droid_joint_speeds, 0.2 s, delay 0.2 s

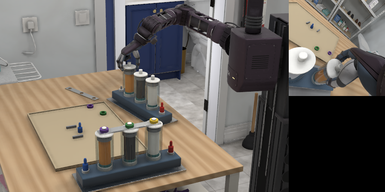R joints 110 65 -105 117 71 -65 52, 501 -224 171, 0 0 -100, 99 10 0, 51, tips 13 8 104, 20 71 105, 5 72 105, -9 36 47, -18 36 43. Torso joints 668. Base. Camera 755 1713 847, -15 -91 -38, -99 16 1

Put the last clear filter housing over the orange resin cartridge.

[0.00, 0.00, 0.00, -0.01, 0.00, 0.00, 0.00, 0.19, 0.000, -0.034, 0.000, 0.001, 0.031, 0.000, 0.000, 0.031, 0.001, 0.000, 0.000, 0.000, -0.001, 0.000, 0.005, 0.000, 0.000, 0.000, 0.00]
